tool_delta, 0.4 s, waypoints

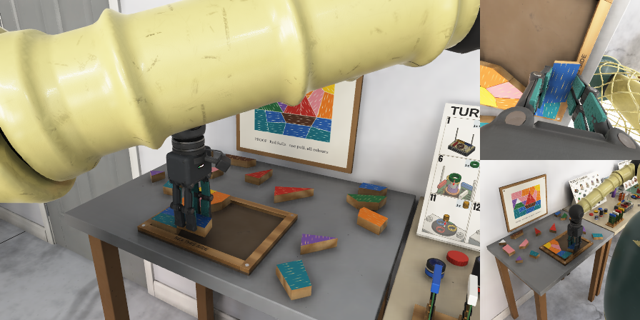R -103 392 659, 0 100 -1, -52 0 -86, 38. Base. Camera 455, 0 38 93, 100 1 0

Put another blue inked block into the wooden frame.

R499500506500500500494 B500500500
